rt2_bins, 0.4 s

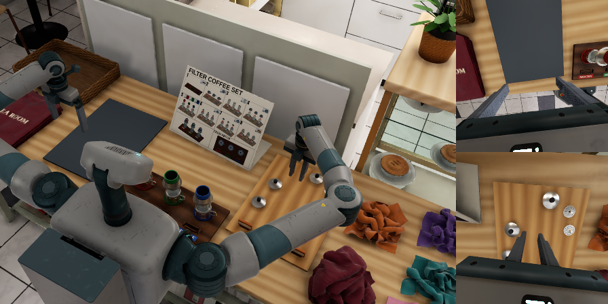R 705 -275 108, -1 0 -100, -13 -99 0, 32. L 422 543 236, 0 0 -100, 0 -100 0, 128. Base. Camera -389 -498 1381, 62 29 -73, 46 -89 3

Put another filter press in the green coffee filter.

0 160 62 109 129 127 124 192 128 128 128 128 128 128 0 128 128 128
